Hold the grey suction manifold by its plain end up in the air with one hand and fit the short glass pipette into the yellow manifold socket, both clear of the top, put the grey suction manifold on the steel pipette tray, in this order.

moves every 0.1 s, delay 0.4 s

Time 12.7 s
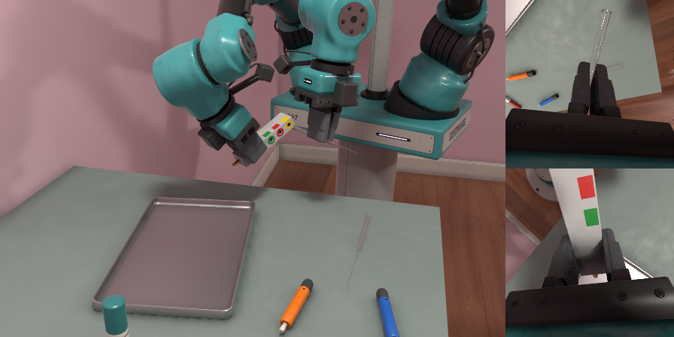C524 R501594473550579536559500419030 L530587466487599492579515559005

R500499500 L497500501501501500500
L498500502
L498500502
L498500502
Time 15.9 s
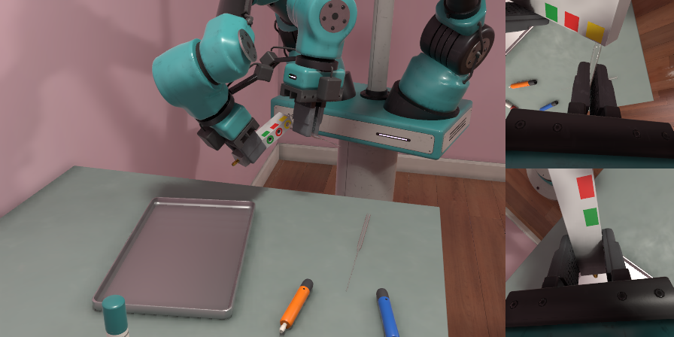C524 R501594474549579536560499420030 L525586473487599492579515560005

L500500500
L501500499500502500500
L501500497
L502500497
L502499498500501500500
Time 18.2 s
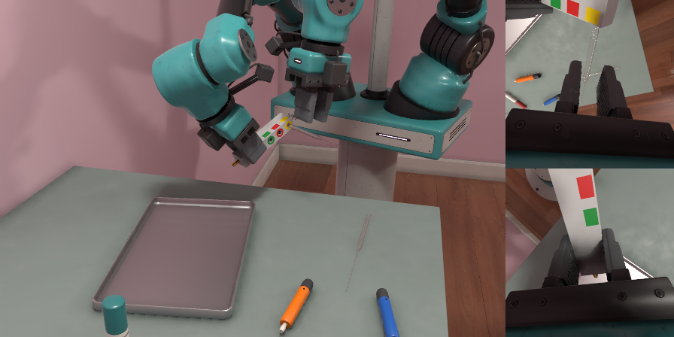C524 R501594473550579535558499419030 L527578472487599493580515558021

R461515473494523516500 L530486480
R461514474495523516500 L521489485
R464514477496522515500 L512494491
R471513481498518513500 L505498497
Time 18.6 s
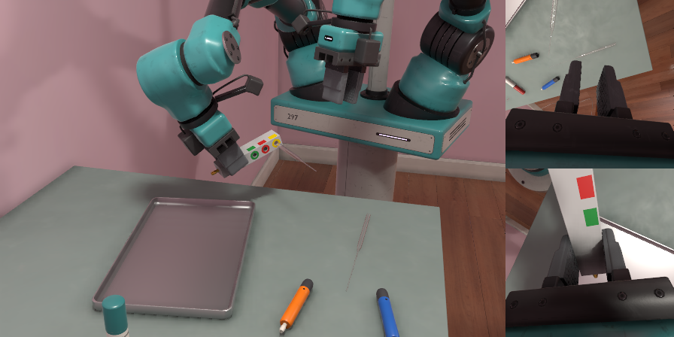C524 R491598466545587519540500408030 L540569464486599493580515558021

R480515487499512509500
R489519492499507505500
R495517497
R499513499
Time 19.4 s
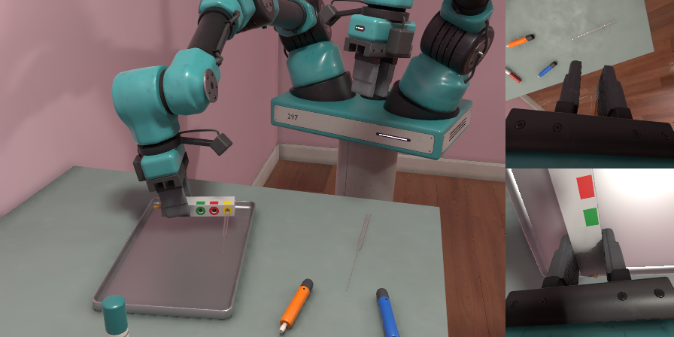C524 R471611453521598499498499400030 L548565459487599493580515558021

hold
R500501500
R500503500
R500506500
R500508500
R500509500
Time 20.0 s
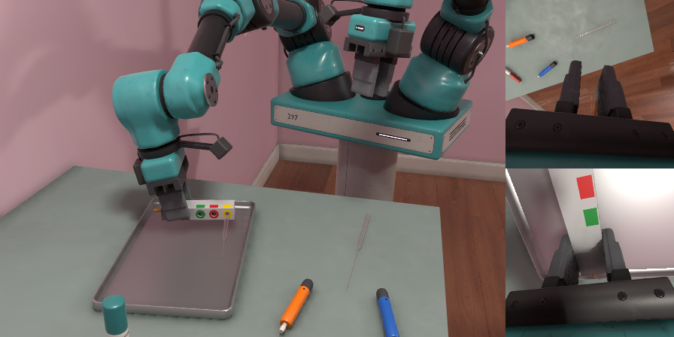C524 R471612452521598499498499400030 L548565459487599493580515558021

R500509499
R500506499
R500503500499500501500
hold
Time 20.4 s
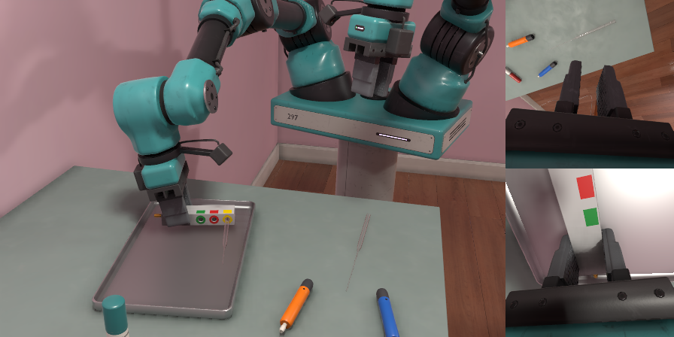C524 R471616452521598499498499400030 L548565459487599493580515558021

R500500500500500500500
hold
hold
R500500500500500500517
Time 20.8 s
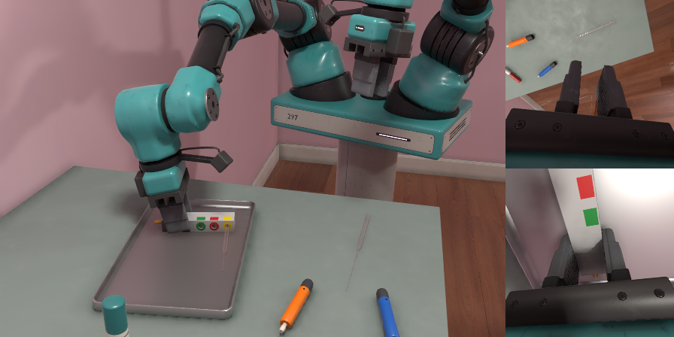C524 R471618452520598498498498400030 L548565459487599493580515558021

hold
hold
hold
R500499500
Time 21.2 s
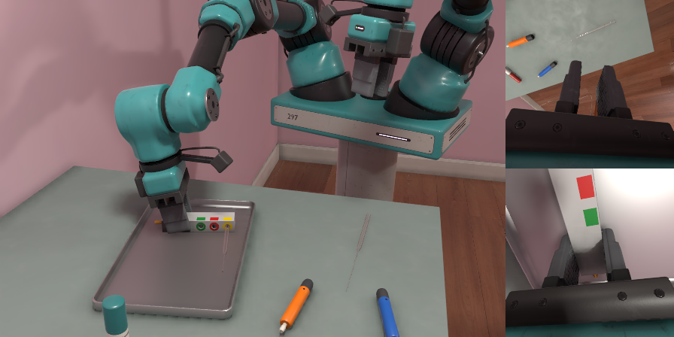C524 R471618452520598498498498400031 L548565459487599493580515558021

R500494500
R500487500
R500477501
R499470503
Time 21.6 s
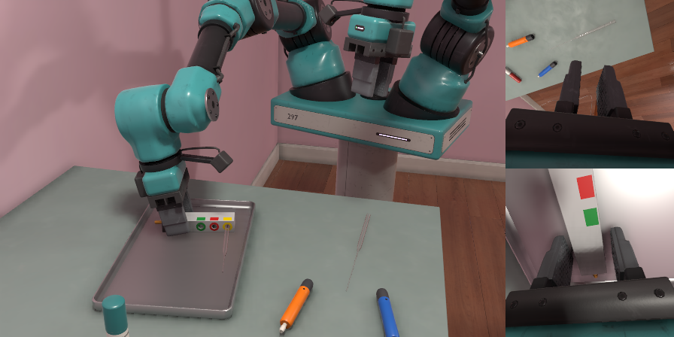C524 R471618452520598498498498400047 L548565459487599493580515558021

R498466508
R497466514
R497467518
R496469520
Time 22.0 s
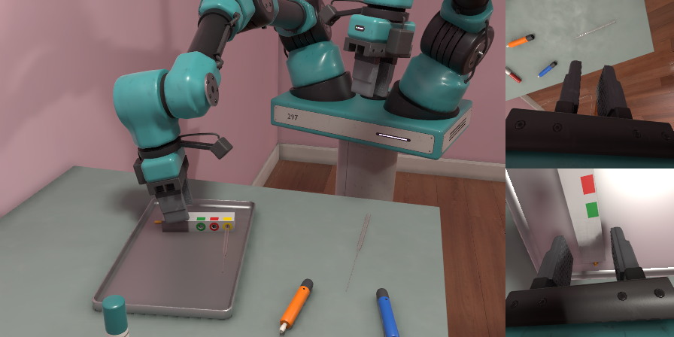C524 R471609453520598498498498400047 L548565459487599493580515558021

R497478515
R498486510
R499494504
hold
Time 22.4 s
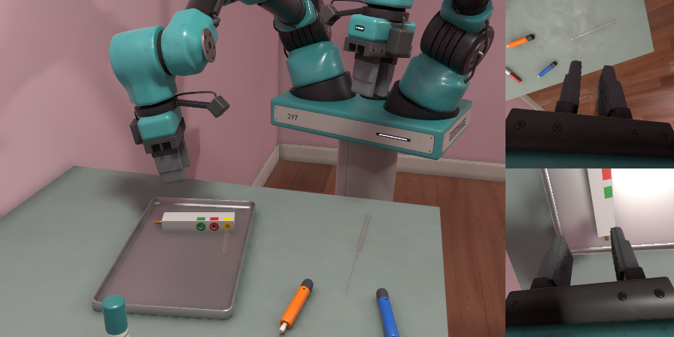C524 R470596459520598498498498400047 L548565459487599493580515558021

hold
R500500500
hold
hold
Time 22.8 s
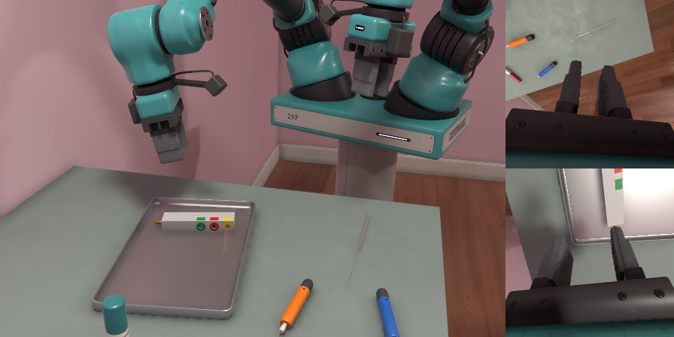C524 R469590463520598498498498400047 L548565459487599493580515558021

hold
hold
hold
hold
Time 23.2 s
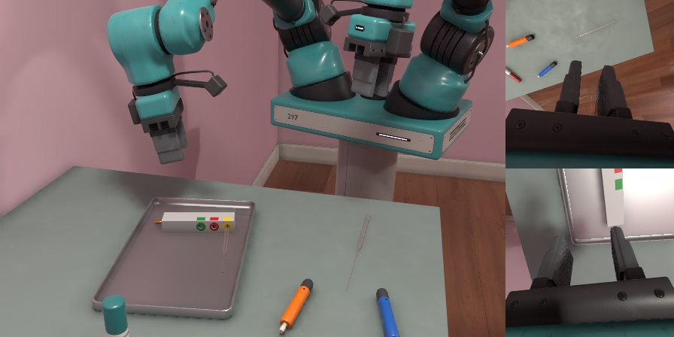C524 R469591463520598498498498400047 L548565459487599493580515558021

hold
hold
hold
hold
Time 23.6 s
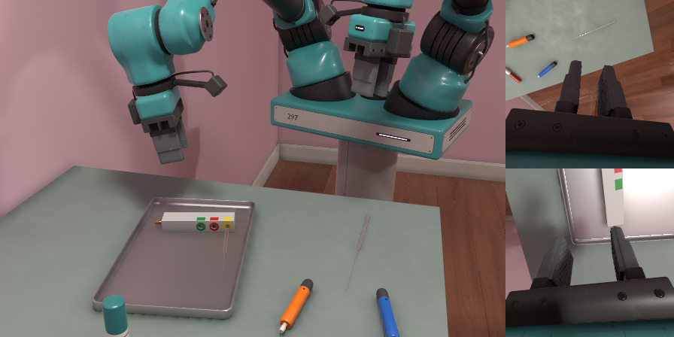C524 R469591463520598498498498400047 L548565459487599493580515558021

done
